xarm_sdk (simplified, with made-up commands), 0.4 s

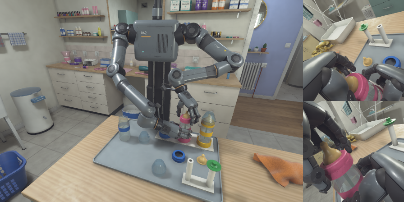R 424 225 79, -64 64 -44, 71 71 -1, 54, tips 17 12 124, 27 82 124, 6 83 124, -14 42 57. L 426 225 151, 0 0 -100, -63 -78 0, 75, tips 17 -1 124, 28 -92 125, 6 -93 125, -13 -40 67. Camera 1073 185 550, -88 -19 -44, -21 98 0
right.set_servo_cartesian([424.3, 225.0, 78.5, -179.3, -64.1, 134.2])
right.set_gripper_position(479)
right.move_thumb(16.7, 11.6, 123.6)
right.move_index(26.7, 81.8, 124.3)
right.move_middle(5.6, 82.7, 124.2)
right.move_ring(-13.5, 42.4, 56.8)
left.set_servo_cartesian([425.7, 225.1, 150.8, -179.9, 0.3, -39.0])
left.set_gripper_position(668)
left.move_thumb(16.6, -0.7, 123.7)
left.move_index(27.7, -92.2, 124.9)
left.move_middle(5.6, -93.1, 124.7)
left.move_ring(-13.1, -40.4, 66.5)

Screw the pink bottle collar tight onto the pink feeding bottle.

right.set_servo_cartesian([424.3, 225.0, 78.3, -179.4, -64.2, 134.3])
right.set_gripper_position(350)
right.move_thumb(21.3, 56.8, 109.7)
right.move_index(25.8, 58.0, 119.6)
right.move_middle(5.6, 60.7, 118.5)
right.move_ring(-13.5, 42.5, 56.8)
left.set_servo_cartesian([425.6, 223.9, 150.6, -179.7, 0.3, -39.0])
left.set_gripper_position(669)
left.move_thumb(16.7, 0.0, 123.9)
left.move_index(27.8, -92.6, 125.1)
left.move_middle(5.6, -93.5, 124.6)
left.move_ring(-13.2, -40.4, 66.7)
